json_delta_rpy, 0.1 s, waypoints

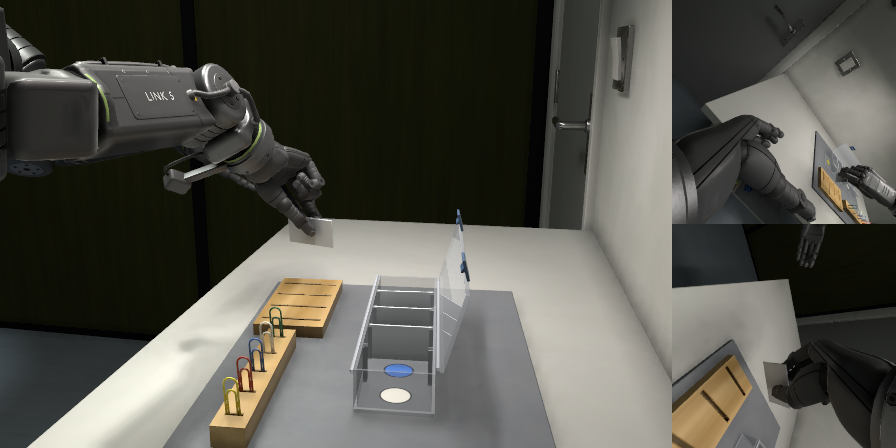R 549 1 93, 57 -4 -82, 8 100 0, 1, tips 13 34 104, 20 51 105, 5 45 105, -8 34 50, -18 34 46. L 400 287 128, 34 -94 -8, -85 -34 41, 81, tips 13 10 103, 18 -89 104, 3 -89 105, -11 -90 102, -24 -88 86. Base. Camera 641 -791 302, -7 97 -25, 100 7 -1

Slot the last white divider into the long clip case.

{"right": {"position": {"x": 5.7, "y": -9.6, "z": 0.0}, "grip": 0.00, "thumb": {"thumb_x": -0.3, "thumb_y": 1.3, "thumb_z": -0.9}, "index": {"index_x": 0.4, "index_y": -0.3, "index_z": -0.1}, "middle": {"middle_x": 0.5, "middle_y": -2.5, "middle_z": -1.4}, "ring": {"ring_x": -0.1, "ring_y": -0.8, "ring_z": 0.6}, "little": {"little_x": 0.3, "little_y": 0.1, "little_z": 0.1}}, "left": {"position": {"x": 0.9, "y": -0.6, "z": 0.1}, "rotation": {"roll": 0.0, "pitch": -0.1, "yaw": 0.0}}, "base": {"forward": 0.2, "left": 0.0, "turn_left": 0.0}}
